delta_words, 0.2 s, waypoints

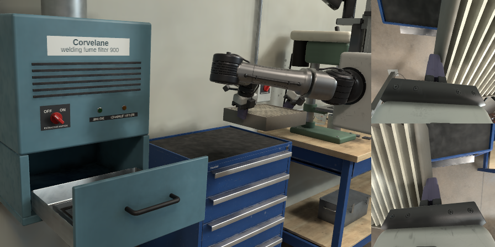R 502 329 1852, -41 88 25, 72 14 68, 0. L 260 329 1658, -4 95 30, 79 -15 59, 0. Base. Camera 550, 1 22 98, 100 -4 0

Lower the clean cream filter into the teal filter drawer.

R left 4 up 23 near 3 tipleft 1 L right 5 up 23 away 4 tipaway 1 tipright 1 B500500500
